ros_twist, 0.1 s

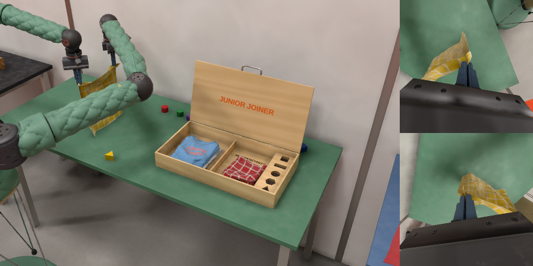R 873 -31 300, 0 1 -100, -72 -70 0, 2. L 634 -27 298, 0 1 -100, -70 72 1, 2. Base. Camera -534 -1411 1172, 70 43 -56, 52 -85 0

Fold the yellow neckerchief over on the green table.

right_twist: {linear: {x: 0.001, y: 0.121, z: -0.071}, angular: {x: 0.00, y: 0.00, z: 0.00}}
right_gripper: {position: 0.004}
left_twist: {linear: {x: -0.001, y: 0.117, z: -0.065}, angular: {x: 0.00, y: 0.00, z: 0.00}}
left_gripper: {position: 0.004}
cmd_vel: {linear: {x: 0.000, y: 0.000}, angular: {z: 0.00}}
